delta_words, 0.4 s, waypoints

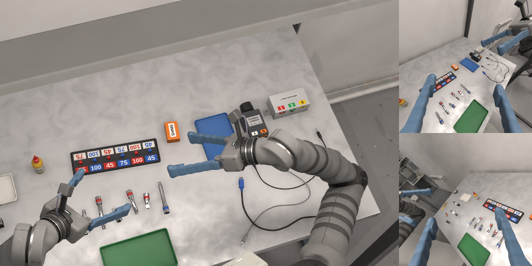R 66 1471 668, -87 47 15, 36 40 84, 124. L -122 1459 558, 50 54 67, 80 0 -60, 124. Camera 2703, 6 89 44, 100 -7 0

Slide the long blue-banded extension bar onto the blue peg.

R left 13 down 62 away 15 tipnear 17 ccw 1 tipright 12 close 19
